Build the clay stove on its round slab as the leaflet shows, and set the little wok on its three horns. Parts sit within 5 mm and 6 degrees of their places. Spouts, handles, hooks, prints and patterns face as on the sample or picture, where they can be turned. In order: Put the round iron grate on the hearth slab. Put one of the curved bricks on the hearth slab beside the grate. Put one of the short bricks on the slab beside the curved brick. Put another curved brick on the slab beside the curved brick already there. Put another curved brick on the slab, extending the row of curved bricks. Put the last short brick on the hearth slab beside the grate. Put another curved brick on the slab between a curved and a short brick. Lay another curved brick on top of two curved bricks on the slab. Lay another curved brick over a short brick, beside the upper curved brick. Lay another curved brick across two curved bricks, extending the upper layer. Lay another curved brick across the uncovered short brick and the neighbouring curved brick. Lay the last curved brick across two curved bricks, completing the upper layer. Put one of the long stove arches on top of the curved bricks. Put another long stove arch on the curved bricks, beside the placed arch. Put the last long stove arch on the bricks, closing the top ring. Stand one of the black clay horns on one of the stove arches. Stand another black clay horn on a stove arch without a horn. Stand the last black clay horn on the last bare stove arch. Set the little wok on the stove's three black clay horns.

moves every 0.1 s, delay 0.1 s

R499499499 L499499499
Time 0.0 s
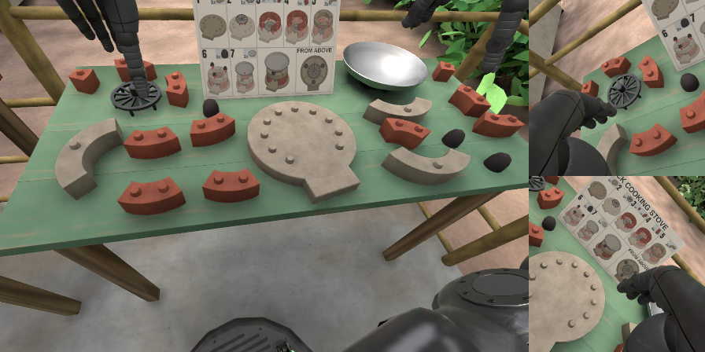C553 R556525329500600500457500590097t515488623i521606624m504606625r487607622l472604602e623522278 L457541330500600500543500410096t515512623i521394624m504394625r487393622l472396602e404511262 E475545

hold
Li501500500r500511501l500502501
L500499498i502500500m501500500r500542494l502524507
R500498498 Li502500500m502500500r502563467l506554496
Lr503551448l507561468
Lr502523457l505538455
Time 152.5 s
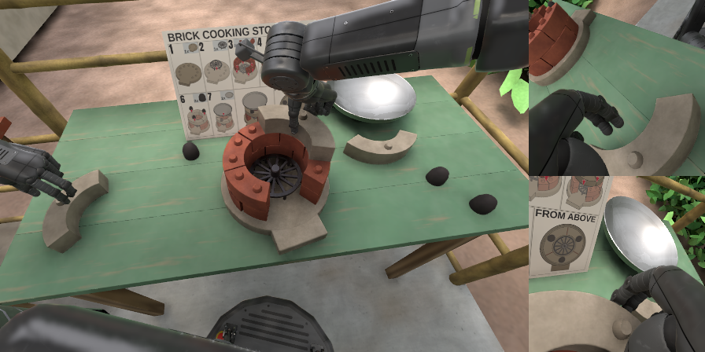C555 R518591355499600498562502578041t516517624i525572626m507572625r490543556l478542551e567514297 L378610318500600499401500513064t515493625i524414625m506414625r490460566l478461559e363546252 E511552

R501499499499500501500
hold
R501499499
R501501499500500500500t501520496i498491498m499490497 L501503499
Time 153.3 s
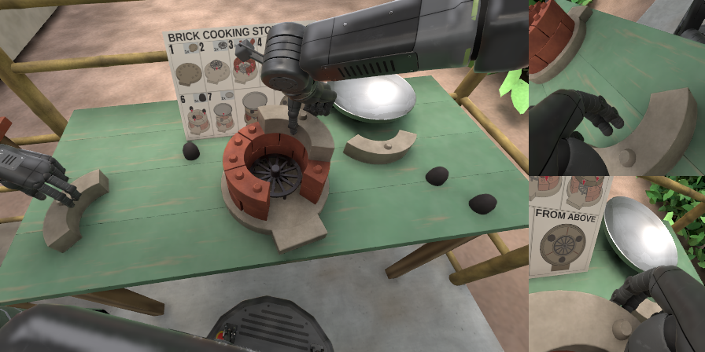C555 R518591356499600499562502578045t516514625i525573626m507573626r490543556l478542551e567514297 L378614319500600500401500513062t515492625i524415625m506415625r490460566l478461559e363546253 E511552

R501498499t500498500i500503500m500503500 L501518500t500496500i500505500m500505500
R501490499t500494500i500507500m500508500r500499504l500498503 L501512499t500496500i500505500m500505500
R501479499t500491500i500511500m500512500l500499503e500489495 Lt500496500i500501500m500505500
R509466500500497500500t499494500m500509500r500498507l501498506e508482490 L500500499500500501500t500496500m500499500
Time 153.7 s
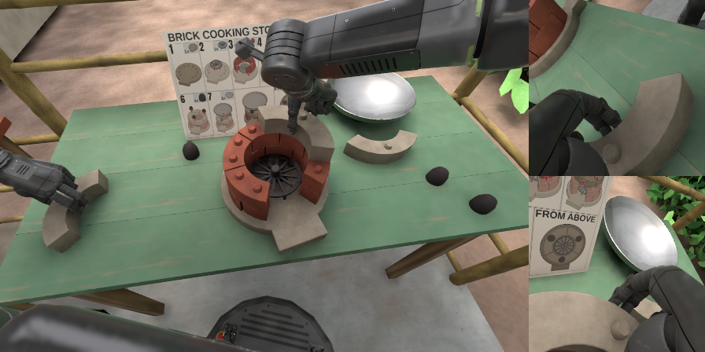C555 R518589355499600498562502578055t516510625i525579626m507580626r490542558l478541552e567513297 L378622319500600500401500513049t515486625i524422625m506422625r490460566l478461559e363546255 E511552

R523458501500492500500t499498500i499505500r500499504l501499503e523478484 Lt501495499i499503499m500503499
R542463503500485500500e545483478 Lt502481497i499511499m500510498r500500498l501500498
R558478504500479500500t500501500r500500502l500500502e561495475 Lt503469492i498518497m499518495r500500497
R566499504501475500500e567507473 Lt503465490i498519496m499519494l501500497
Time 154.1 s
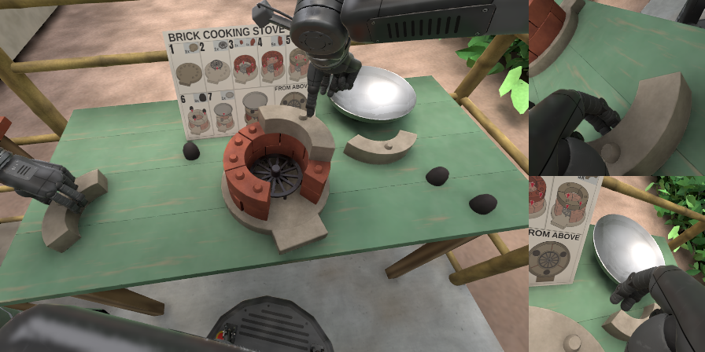C555 R529575356500600498551502586065t515506625i524586626m507586626r490541562l479540556e576506291 L378622319500600500401500513045t515484624i524423625m506424625r490460565l479461558e364546255 E511552

R567515504501475500500m499500500r500500502e564517473 Lt503463489i498520496m499519494r500500497
R563528504501476500500r500500502l500500502e558526474 Lr500500497l500500498
R559536504500477500500e549531477 Ll500500498
R554542503500479500500e541533479 Lt503463488r500500497l500500498
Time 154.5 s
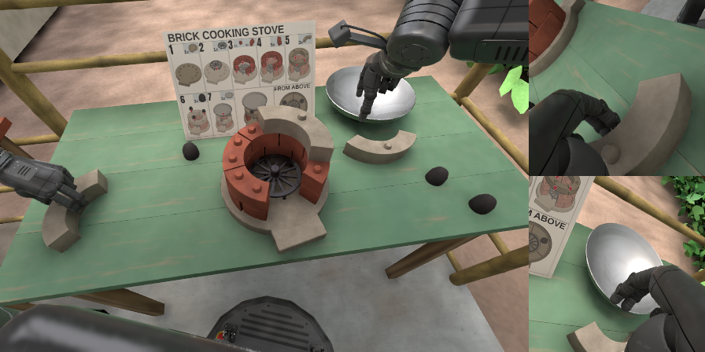C555 R553582359500600499521501598065t515507625i524586626m506587626r490541565l478540559e600512281 L378622319500600500401500513044t515484624i523425625m506425625r490460561l479460556e363546255 E511552

R553545503501480500500e534533481
R549545503501482501500l501499500e527532484 L501491499r500499497l500499498
R542542502501484501500e519527488 L501479499
R531535502501488500500e512522494 L503462500
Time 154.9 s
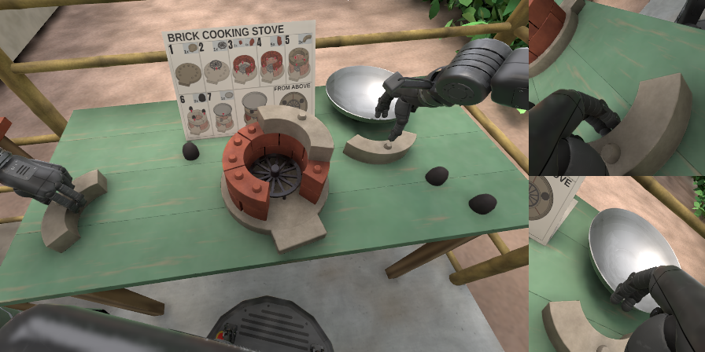C555 R572599360499600499495501600065t515507625i524586626m506587626r490541566l479539559e614524274 L377621318499600500401499513044t515483624i523424626m506424625r490459558l479460553e363546255 E511552

R520528500501493500500 L507445501t502464489i499520495m500520493r499499498l500499498
R511520499500496500500 L518436503
L532436506
L546445509500501499500r500498499
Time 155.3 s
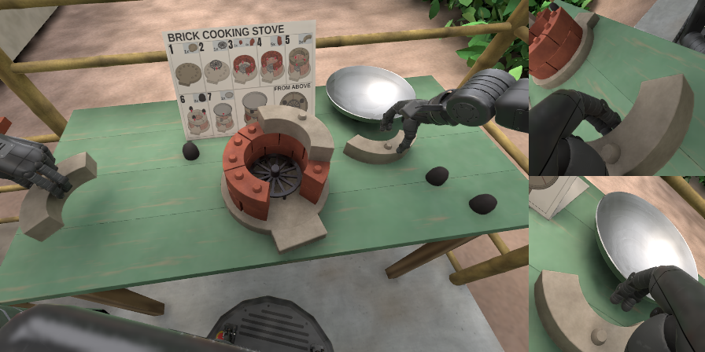C555 R579610360500600499485501599065t515507625i524586626m506587626r490541566l479539559e618532272 L381602319499600500401499513044t514483624i524425626m507424625r490458556l478459551e363546251 E511552

L554455510
L558460511500501499500
L560461512
L560462512
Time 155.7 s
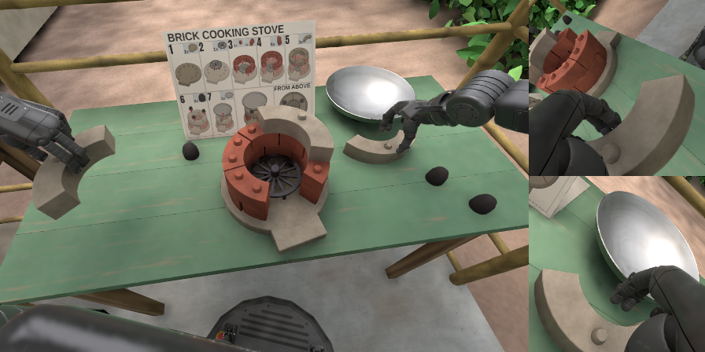C555 R579610360500600499485501599065t515507625i524586626m506587626r490541566l479539559e618532272 L401586324499600500401499514044t514483624i524425626m508424625r490457555l478459551e363545256 E511552

R501500499 L560462512
L560463511500501499500
Re501500500 L560463511e514488541
L562465511t504463488m498520493e518486544
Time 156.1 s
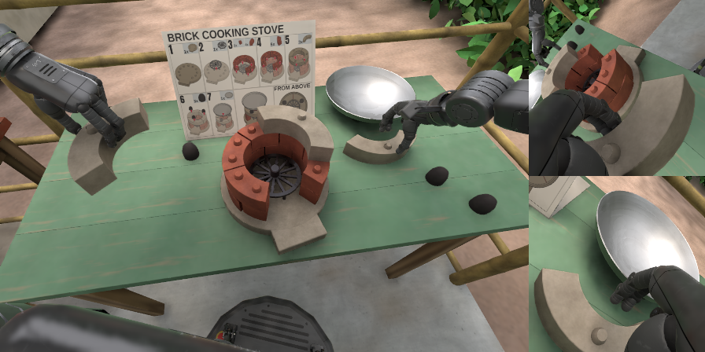C555 R579610360500600499485501599065t515507625i524586626m506587626r490541566l479539559e618532272 L421574328499600500401499515044t514483624i524425626m508424625r490457555l478459551e366544269 E511552

L563469512e521484545
Re500500501 L565478512500501500500e525484544
L566484513e529483544
L567492512e533485543
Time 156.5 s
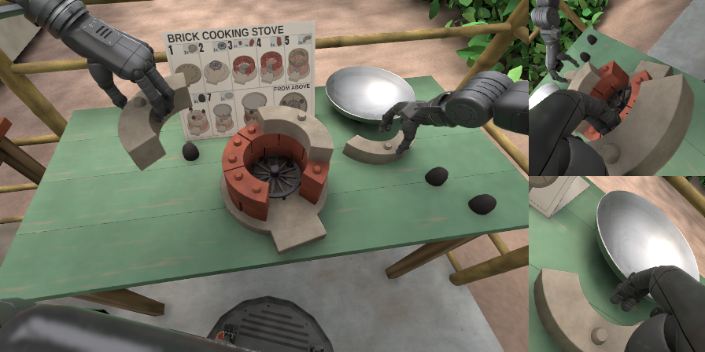C555 R579610360500600499485501599065t515507625i524586626m506587626r490541566l479539559e617532272 L448563334499600500401499516044t514483624i524425626m507424625r490457555l478459551e374538286 E511552

L567499513e535490541
L560510511e532495535
L547521509501501499500e528501527
L531527506
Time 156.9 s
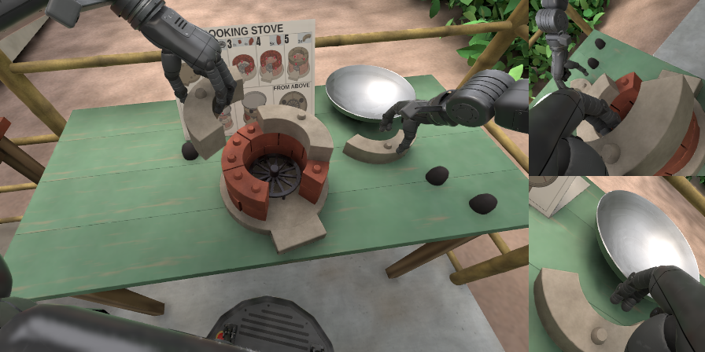C555 R579610360500600499485501599065t515507625i524586626m506587626r490541566l479539559e617532271 L472565339499600499401499517044t514483624i524424626m507424625r490457555l478459551e387533302 E511552

L516526503
L505519501t505464488
L500508499
L499500499
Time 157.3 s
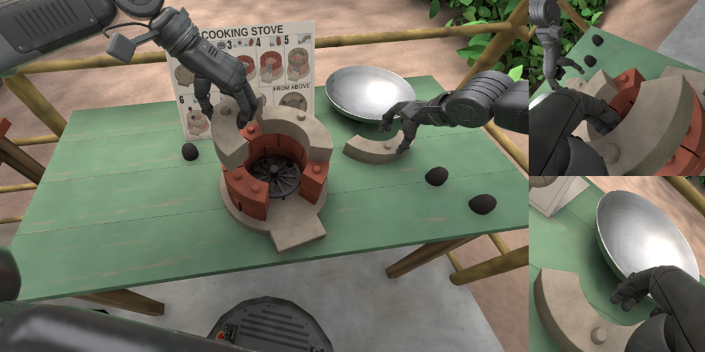C555 R579610360500600499485501599065t515507625i524586626m506587626r490541566l479539559e617532271 L479575340499600500402499517044t515483624i524424626m507424625r490457555l478459551e392536307 E511552

hold
hold
L499506498500499498500
L498515498
L498524498499499498500
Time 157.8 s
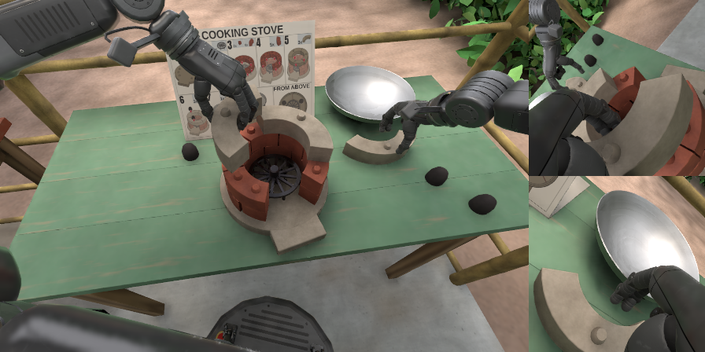C555 R579610360499600499485501599065t515507625i524586626m506587626r490541566l479539559e617532272 L479576340500600500401500517044t515483624i524424626m507424625r490457555l478459551e391537306 E511552

R499498499 L501524499
L502523499
L503519499e502505502
L502513499
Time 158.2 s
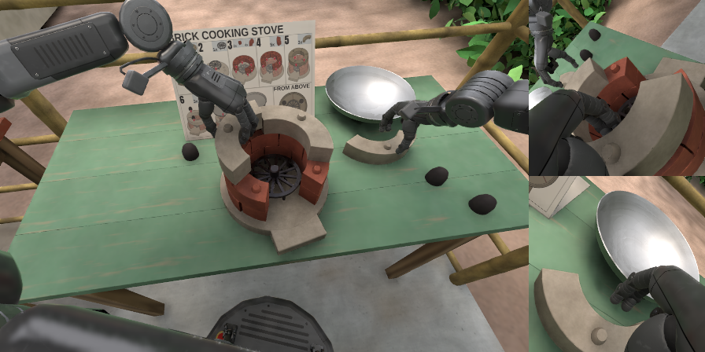C555 R579610360500600499485501599065t515507625i524586626m506587626r490541566l479539559e617532272 L479587340501600499401501516044t515483624i524424626m507424625r490457555l478459551e390542306 E511552

L501508499
L500502499
hold
L499499499
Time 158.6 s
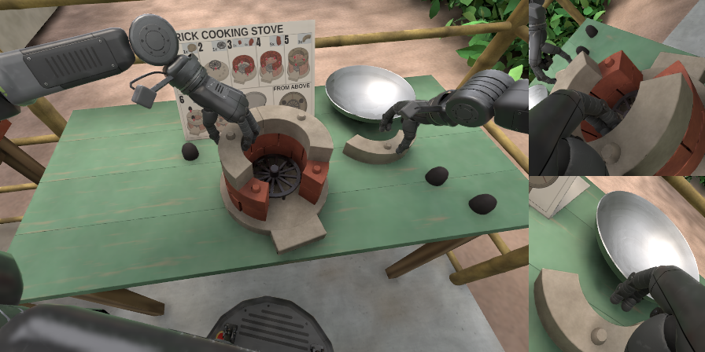C555 R579610360500600499485501599065t515507625i524586626m506587626r490541566l479539559e617532272 L479591340502600499401502516044t515483624i524424626m507424625r490457555l478459551e390543306 E511552

hold
hold
R499507499 L500501499t501481496i500510498m499510497
R499516499501501499500t500502500m500497500 L500500499t500500501i500501500m500501500
R499524499t500504500i500498500m500495500 Lt500501500i500499500m500499500
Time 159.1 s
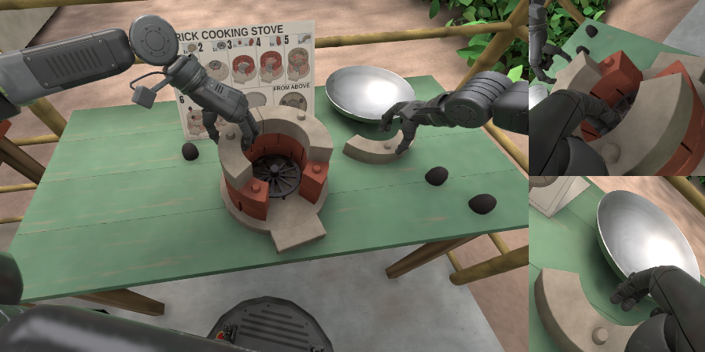C555 R579612360499600499485501599065t515507625i524586626m506586626r490541566l479539559e617532272 L479591341502600500401502516045t515484624i524424625m507424625r490457555l478459551e390543306 E511552

R499524499m500495500 L499499499t500501500i500498500m500498500
R500521499t500504500m500495500e501519502 Lt500501499i500498500m500498500
R500515499t500504500i500497500m500495500e502518500 L499495499i500498500m500498500
R501508499t500504500m500495500e501511500 L500484498t500506500i500492500m500493500r500501502l500501502
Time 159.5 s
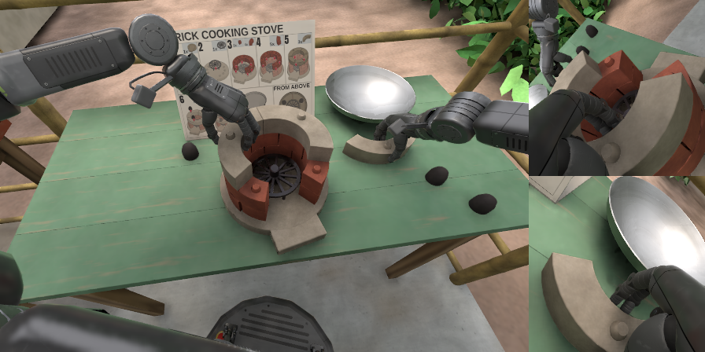C555 R578620360500600500486500599058t515511625i524585626m506581626r490541566l479539559e616538274 L479591340502600499401502516049t515486624i524422626m507422626r490457555l478459551e390543306 E511552

Rt500504500i500497500m500498500 L498471500t500507501i500491500m500492500r500502506l501502505
Rt500504500i500496500m501500500 L488461506501499500500t500505501i500495500m500495500r500501504l500501504
Rt500504500m500501500 L475459515t500501500r500503504
Rt500499500i500495500 L459472526500499501500i500501500r500502504l500500502e491492491
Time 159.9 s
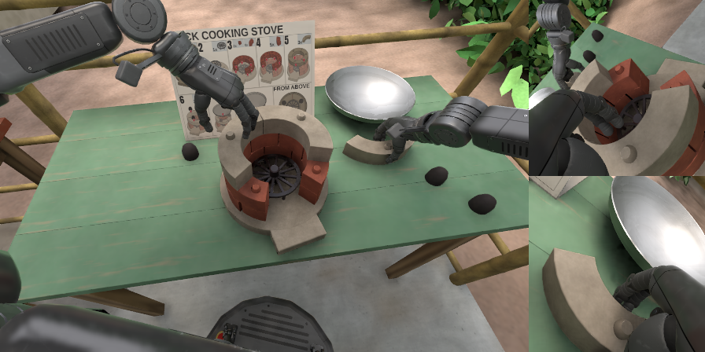C555 R579622360500600500486500599050t515515625i524581626m506578626r490541566l479539559e617540274 L478582341502600500401502516064t515493625i524414626m507415626r490459560l478460555e390540306 E511552

Ri500494500 L449493532500498501500e490500491
Rt500506499i500497499m500496499 L447518533e489508490
Rt501523496i499492498m500490497r500500498l500501498 L452535529500498501500r500500502l500500502e492513493
Rt503536490i499486497m500484495r500500497l500500497 L460547524
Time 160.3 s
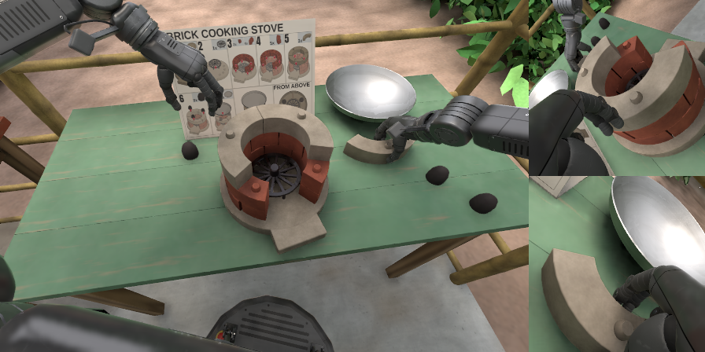C555 R579622360500600500486500599047t515515624i524577626m506577625r490541566l479539559e617541274 L458580354501600500401501513062t515492624i524415626m507415626r490461564l478460557e386539302 E511552

Rt503537488i499483496m500483494 L466555520500499501500
R500498499t503537488i499481496m499481494r500500497l501500497 L473554516r500499501l501500501
R500495499r500500497 L479547513
R500484499i498481496l501501498 L486537508
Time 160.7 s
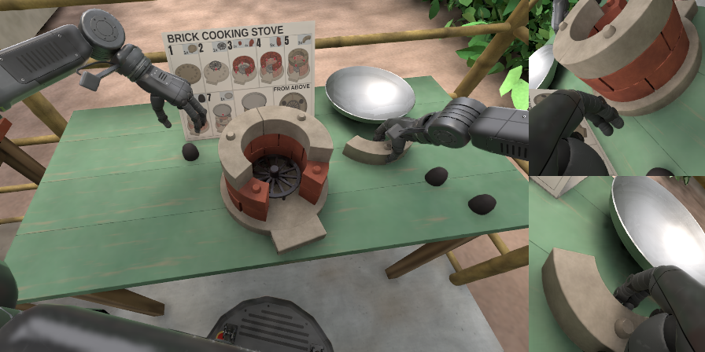C555 R579623360500600500486500599044t515518624i524577625m507577625r490540562l479539556e617541274 L446598361501600499401501512062t515492624i524415626m507415626r490460565l478460558e385547301 E511552

R500470499r500500497l500500498 L492527504501499501500l500501501
R498449499 L497514500
R495433496t504536488r500501497l500500498e504470489
R488426492501499501500e503468487 Le501497502
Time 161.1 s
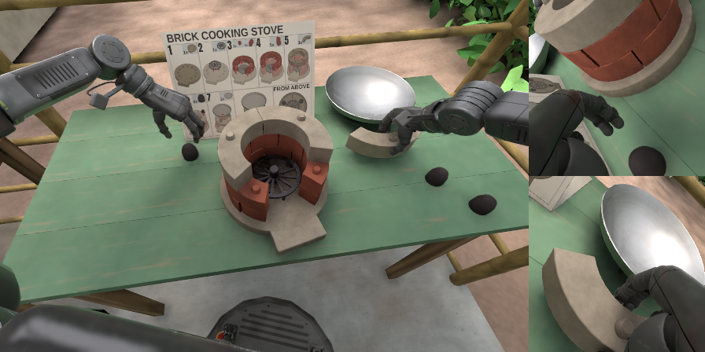C555 R578611360500600500486500599044t515518624i523577625m506577625r491540559l479539553e618537271 L442610363500600500401500511062t515492624i524415626m507415626r490460566l478461560e385551301 E511552

R482427487501498500500e501467487 L500498499
R476432483500497500500r499501499l500501499e499470489
R473433481500497500500e497471490
R468436478500497500500e495474493
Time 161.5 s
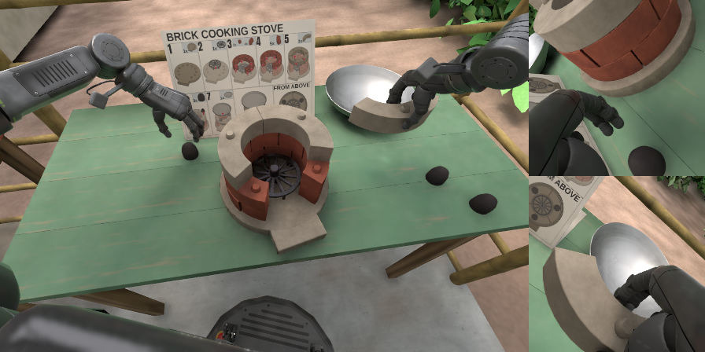C555 R571585355500600500484500599044t516518624i523577625m506577625r490542557l479540552e619524266 L442610364500600500401500511062t515492624i524415626m507415626r490460566l478461560e385550301 E511552

R463441475500497500500t503536488r500501499l500501499e492472494
R457451471501496500500e491474496
R451463466500495500500e489476499
R445478462500495500500e487479503
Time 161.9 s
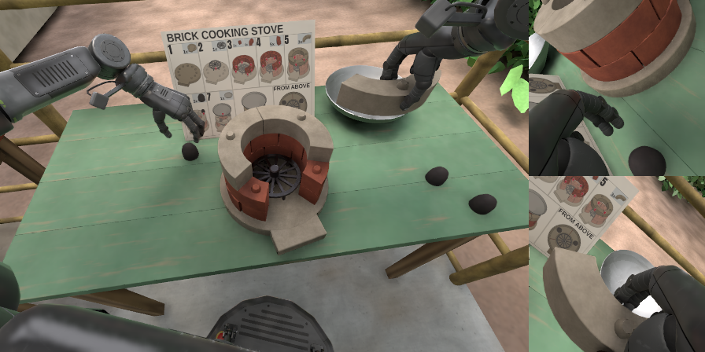C555 R557565345500600500479500598044t516518624i523577625m506577625r490543556l478541551e617514263 L442610364500600500401500511062t515492624i524415626m507415626r490460566l478461560e385550301 E511552

R443489461500495500500e483480507
R441497460500495501500e480481510
R441499460500495501500e476481513
R442501460500495501500e472480516
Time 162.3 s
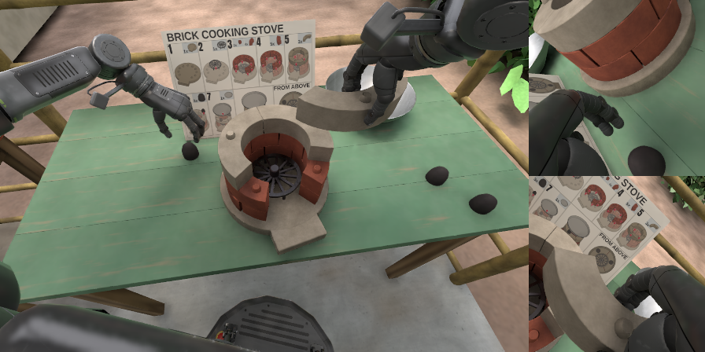C555 R534562330500600500473500596044t516518624i523577625m506577625r490543556l478541551e611506266 L442610364500600500401500511062t515492624i524415626m507415626r490460566l478461560e386550301 E511552

R445505461500495500500e468481518
R453514466501495500500e468488520
R465524474e472496521
R479527484500498501500e481504519
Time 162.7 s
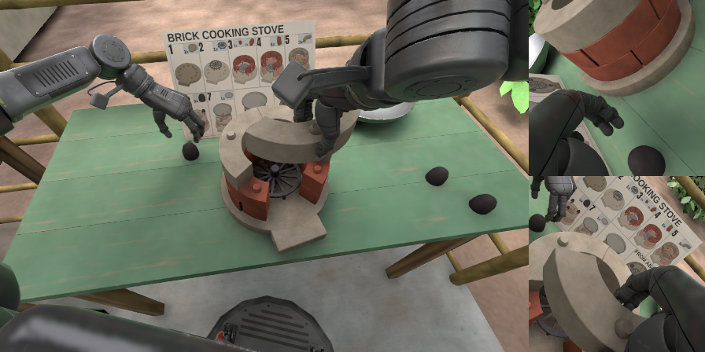C555 R515566317501600500467500594044t516518624i523577625m506577625r490543556l478541551e599499273 L442610364500600500401500511062t515492624i524415626m507415626r490460566l478461560e386550302 E511552

R491523492e489507514
R499513497e496506507
Re498502502
hold
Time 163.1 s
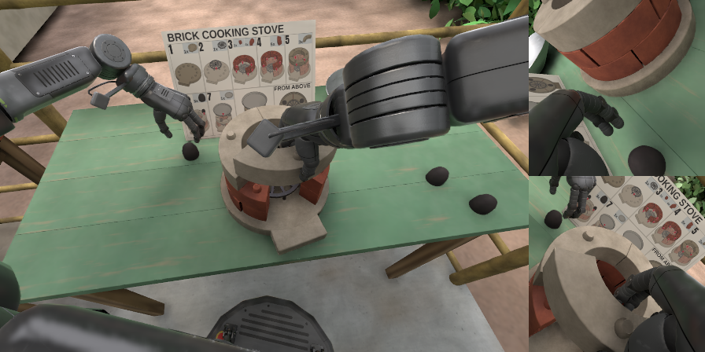C555 R511575314500600500466500594044t516518624i523577625m506577625r490543556l478541551e594501278 L443610364500600500401500511062t515492624i524415626m507415626r490460566l478461560e386550302 E511552

hold
R500497499
R501502499
R501511498501499500500
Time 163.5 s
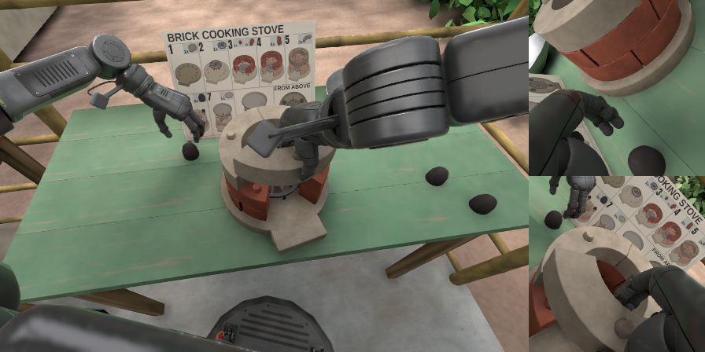C555 R510575314500600500466500594044t516518624i523577625m506577625r490543556l478541551e594501279 L442610364500600500401500511062t515492624i524415626m507415626r490460566l478461560e386550302 E511552

R501520498
R500525499
R500525500501500500500e493512512
R500522500
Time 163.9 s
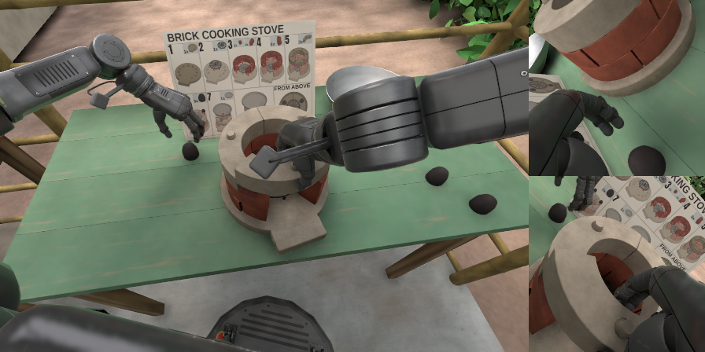C555 R510583314500600500465500594044t516518624i523577625m506577625r490543556l478541551e593505282 L442610364500600500401500511062t515492624i524415626m507415626r490460566l478461560e386550302 E511552

R500516500
R501511499
R501505499t502536488i499481496
R501501498
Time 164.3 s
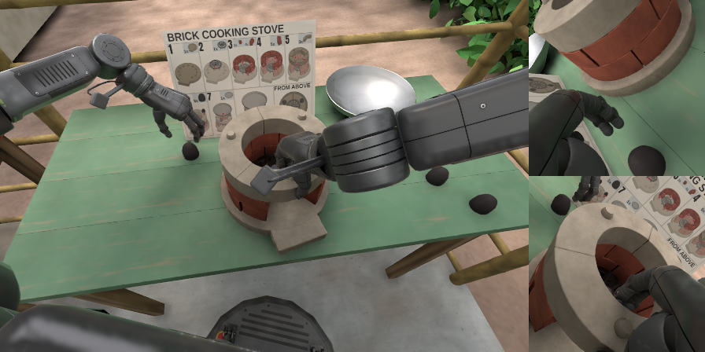C555 R510591314501600501465500594044t516518624i523577625m506577625r490543556l478541551e591509286 L442610364500600500401500511062t515492624i524415626m507415626r490460566l478461560e386550302 E511552

hold
R501500499
hold
R501502499500500500500t501528493i500486498m500485496 L501500499
R501501499t500510499i500495500m500495499 L502509499
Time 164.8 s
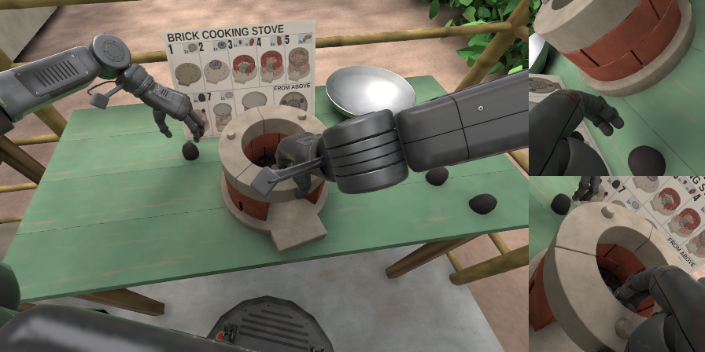C555 R510591315500600501465499594044t515518624i523577625m506577625r490543556l478541551e591510286 L442610364500600500401500511062t515492624i524415626m507415626r490460566l478461560e386550302 E511552

Rt500499500i500501500m500501500 L502519499500501499500t500497500i500502500m500503500
Rt500499500 L502528499t500495500i500504500m500505500
R501500499t500499500i500502500m500502500 L502529499t500495500i500504500m500505500
R501498498t500499500i500503500m500502500 L501526499t500495500i500505500m500506500
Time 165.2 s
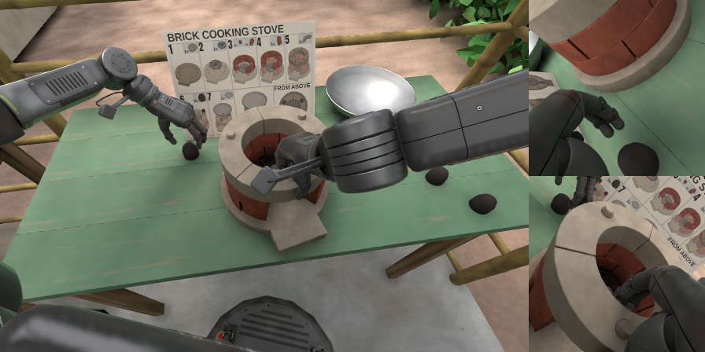C555 R510591315501600501465500594048t515515625i523579625m506578625r490543556l478541551e591510286 L443618364501600500401501512056t515489624i524417626m507418626r490460566l478461560e387553303 E511552

R501495498t500494500i500506500m500506500r500499501l500499501 L501519499t500496500i500505500m500506500
R501485498t500489499i500509500m500510500r500497503l501497503 L501510499t500496500i500505500m500506500
R503474499t500496500i500503500m500503500r500498506l501498505 Lt500496500i500505500m500506500
R515462500500498500500t500498500i500502500m500502500 Lt500496500i500506500m500506500
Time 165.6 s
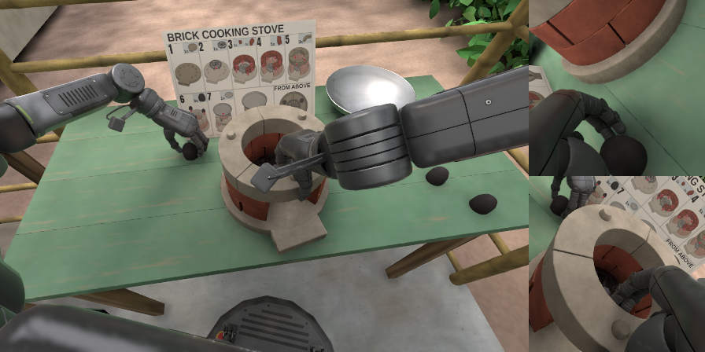C555 R510588314501600501465500594064t515508624i523586626m506586625r490540558l479539553e592509285 L443625364501600500401501512044t515484624i524423626m507425626r490460566l478461560e388557303 E511552

R530459500500496500500i500498500m500498500r500500503e534482462 Lt500496500i500506500m500506500
R549468501500493500500r500500502l500501503 Lt500501500i500506500m500501499
R561482502500491500500r500500502 Li500506500
R569495503499491500500r500500502l500500503 Lt500494499i499503499m499504498
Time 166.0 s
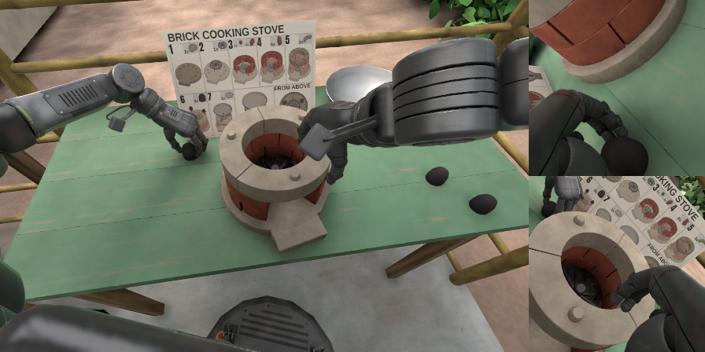C555 R523575315501600501459499591062t515508624i523585626m506585625r490540563l479539557e604504273 L443625364501600500401501512040t515484625i524429626m507428626r490460566l478461560e389557303 E511552

R570502503499491500500r500500502e550532448 Lt501483497i499506498m499509498r500500498l501499498
R568508503500490500500r500500502e541533449 L500498499t501482497r500500497
R567513503500490500500 L499495499t501481497i499508498m500509498r500500497l501499497
R566517502500490499500r500500501 L500484499t501480496r500500497
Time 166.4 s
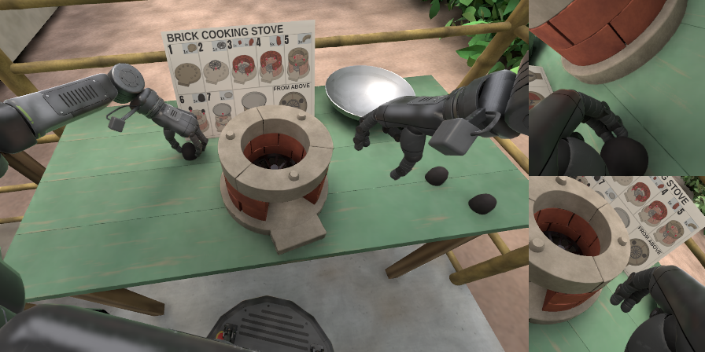C555 R546576317500600500450500586062t515508624i523585626m506585625r490540565l478539559e623515253 L443625364501600500401501512037t515482624i524430625m506430625r490460564l479461558e388557303 E511552

R566520502500491499500 L501470499i499509498m500510497r500500497l500500498e495485497
R566522502500491499500 L504451497t501480496r500500497l500500498e494478498
R565523502500491499500 L507438494t502478495i499510497m500511496r500500497l500500498
R564522502500490499500 L516433488t502476494i498511497m500513495r500500497l500499498
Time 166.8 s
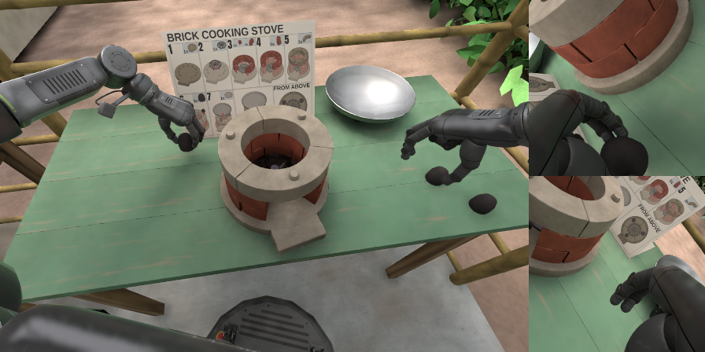C555 R574585318500600500439500579062t515508624i523585626m506585625r490540566l478539559e632529237 L444612363501600500401501512037t515482624i524430625m506430625r490460561l479460555e386552302 E511552

R564522503501490499500 L526435482t502473493i498512497l500499498
R566522503501490500500e502512490 L535438476m499513495r500499498l500499498e499478499
R565522503500491500500 L539443473l500499498e502478501
R564522503500491499500 L543448471e506480505
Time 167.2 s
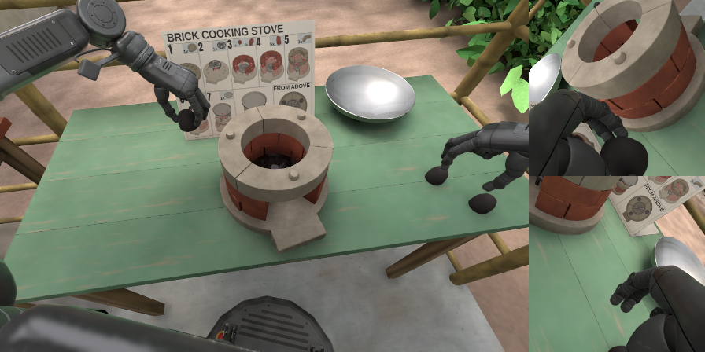C555 R599594320499600500429500571062t515508624i523585626m506585625r490540566l478539559e634537230 L454588357500600501401500512036t515481624i524430625m506430625r490459558l478459552e385544301 E511552

R561522503500491499500 L545455470r499499499l500499499e510482508
R555523503500492499500 L546469469e512487510
R545522503501493499500 L543484471e513488510
R531523501500495499500 L531504478r500499499e510496508
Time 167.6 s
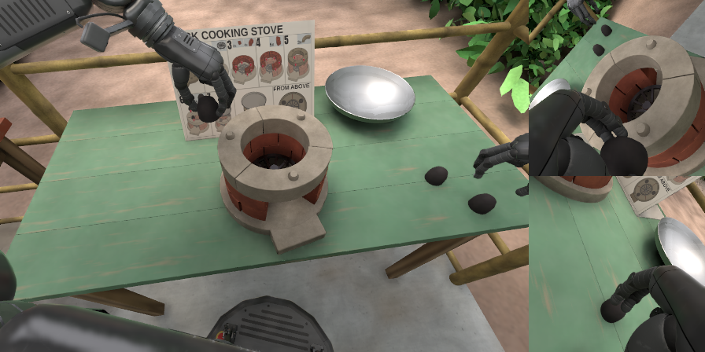C555 R622603321499600500422500563062t515508624i523585626m506585625r490540566l478539559e634539233 L471573345500600501401500512036t515481624i524430625m506430625r490458557l478458551e387537304 E511552

R518519500 L518512487e504502504
R507512500500499499500 L506512494
L501506497
hold
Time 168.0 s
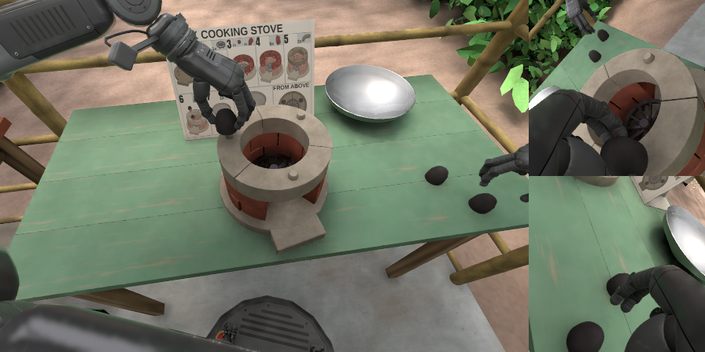C555 R629610321500600499420500560062t515508624i523585626m506585625r490540566l478539559e633541238 L478576341500600500401500512036t515481624i524430625m506430625r490458556l478458551e390536306 E511552

hold
hold
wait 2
R498498500 L497499500
hold
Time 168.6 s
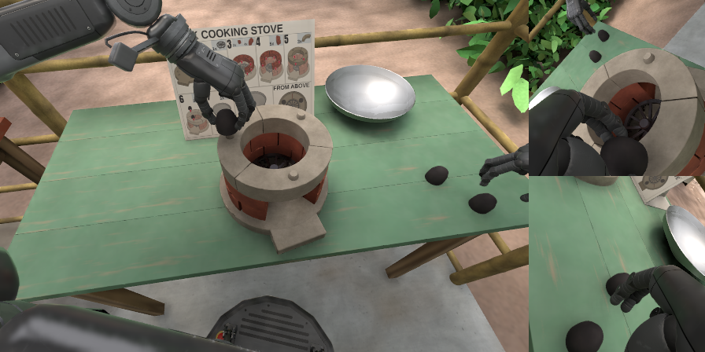C555 R629609322500600500420500560062t515508624i523585626m506585625r490540566l478539559e633541238 L478576341501600500401501512036t515481624i524430625m506430625r490458556l478458551e390537306 E511552

R498498500
hold
hold
R499499499 L500504499501500500500
L502509498503500500500
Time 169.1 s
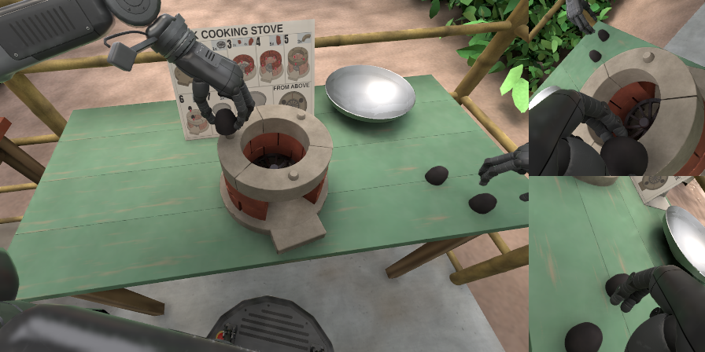C555 R629609322500600500420500560062t515508624i523585626m506585625r490540566l478539559e633541238 L478576341501600500401501512036t515481624i524430625m506430625r490458556l478458551e389537306 E511552

L501513498
L500512498
L499509499
L499506499
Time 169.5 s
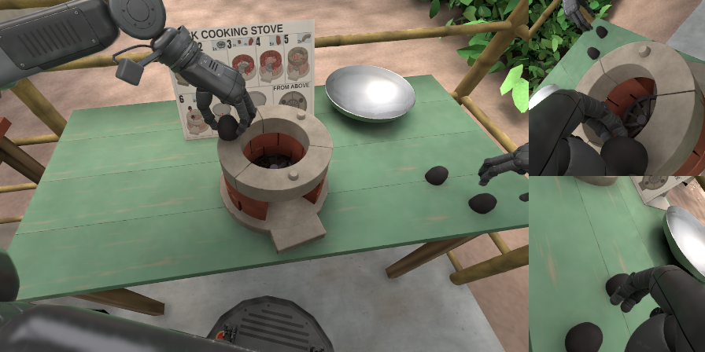C555 R629609322500600500420500560062t515508624i523585626m506585625r490540566l478539559e633541238 L479581341500600503401500512036t515481624i524430625m506430625r490458556l478458551e389538305 E511552

L499503499
hold
hold
R498509499 Lt500487498i499506499m500507498
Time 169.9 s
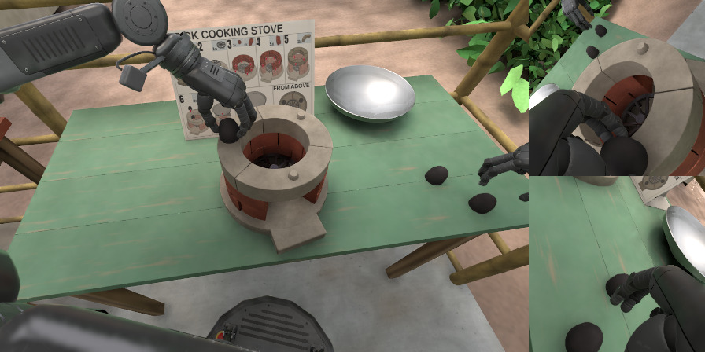C555 R629609322500600500420500560062t515508624i523585626m506585625r490540566l478539559e633541238 L479582341501600503401500512036t515481624i524430625m506430625r490458556l478458551e389539306 E511552

R497519498t500503500i500498500m500497500 Lt499500500i500501500m500501500
R498529498t500505500i500496500m500495500 L499500499t500501500i500499500m500499500
R499530499t500505500i500496500m500495500 Lt500501500i500498500m500498500
R499527500t500505500i500495500m500495500 L499499499t501501500i500497500m500498500
